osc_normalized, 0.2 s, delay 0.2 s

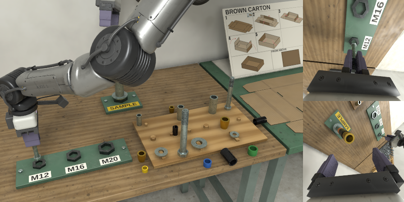R 480 -1 301, -8 41 -91, -25 87 41, 94. L 505 421 106, 0 0 -100, -65 76 0, 11. Base. Camera -68 915 672, 33 -77 -55, -92 -39 -1

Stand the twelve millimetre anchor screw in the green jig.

[0.000, 0.000, 0.000, 0.000, 0.000, 0.000, -1.00, 0.002, -0.002, -0.007, 0.000, 0.000, 0.000, 0.86, 0.000, 0.000, 0.000]
